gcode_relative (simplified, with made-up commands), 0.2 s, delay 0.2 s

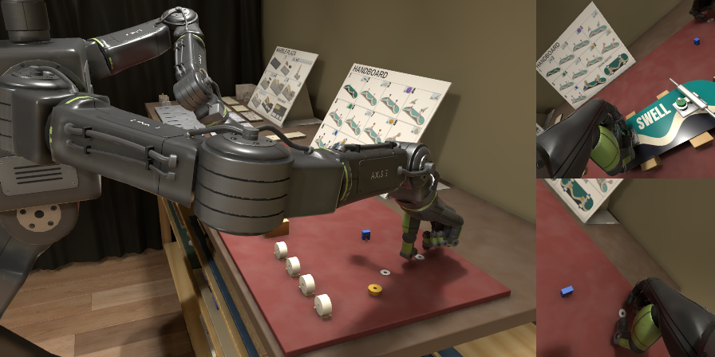R 611 -307 19, -1 1 -100, 95 30 -1, 13, tips 18 27 106, 17 66 108, 6 44 74, -10 40 66, -22 39 59. L 403 60 71, 0 0 -100, -100 -6 0, 2, tips 18 -34 106, 19 -58 108, 6 -45 64, -10 -42 58, -21 -41 52. Base. Camera 136 -851 425, 31 88 -36, 94 -34 -1

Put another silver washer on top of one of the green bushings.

T1 G91 G1 X0.1 Y0.1 Z-0.8 A0.0 B0.0 C0.0 S5.1
T1 M100 (index) -0.1 -1.5 0.1
T2 G91 G1 X-0.7 Y-0.2 Z-0.4 A0.0 B0.0 C0.0 S4.3
T2 M100 (thumb) 0.0 3.6 0.6
T2 M100 (index) -0.3 -4.4 1.0
